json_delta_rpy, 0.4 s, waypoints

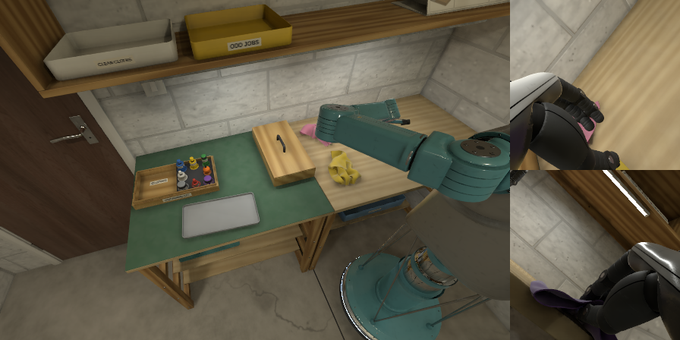R 265 -267 824, 86 -1 -51, 51 0 86, 0, tips 15 38 124, 22 50 126, 4 49 125. L 504 54 937, 1 0 -100, -97 25 -1, 39, tips 15 -20 124, 21 -74 126, 4 -74 126. Base. Camera -122 687 1609, 65 -14 -75, -28 -96 -6

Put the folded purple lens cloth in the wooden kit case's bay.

{"right": {"position": {"x": 15.2, "y": 1.0, "z": 16.0}, "rotation": {"roll": 0.1, "pitch": 11.3, "yaw": -0.1}, "thumb": {"thumb_x": 2.4, "thumb_y": 23.7, "thumb_z": -9.8}, "index": {"index_x": -2.3, "index_y": -16.6, "index_z": -7.8}, "middle": {"middle_x": 1.2, "middle_y": -7.5, "middle_z": -4.3}}, "left": {"position": {"x": -3.7, "y": 3.8, "z": 4.2}, "thumb": {"thumb_x": 0.1, "thumb_y": -0.2, "thumb_z": 0.1}, "index": {"index_x": 0.0, "index_y": -0.1, "index_z": 0.0}, "middle": {"middle_x": 0.0, "middle_y": -0.1, "middle_z": 0.0}}, "base": {"forward": 0.0, "left": 0.2, "turn_left": 0.0}}
